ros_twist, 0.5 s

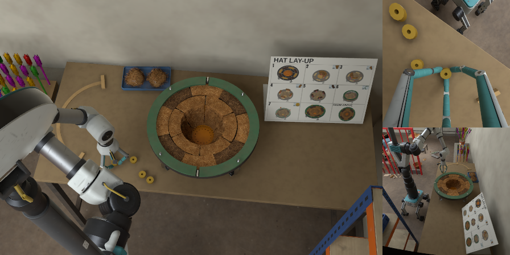R 241 -468 12, 0 1 -100, 97 24 0, 23, tips 0 -18 199, 14 9 199, -16 10 199. Base. Camera -336 156 1748, 17 -44 -88, -95 -31 -2

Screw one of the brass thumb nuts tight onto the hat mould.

twist: {linear: {x: -0.025, y: -0.071, z: 0.134}, angular: {x: 0.00, y: 0.00, z: 0.19}}
gripper: {position: 0.009}
thumb: {thumb_x: 0.000, thumb_y: 0.000, thumb_z: 0.000}
index: {index_x: 0.003, index_y: -0.001, index_z: 0.000}
middle: {middle_x: 0.000, middle_y: 0.000, middle_z: 0.000}
cmd_vel: {linear: {x: 0.000, y: 0.000}, angular: {z: 0.000}}
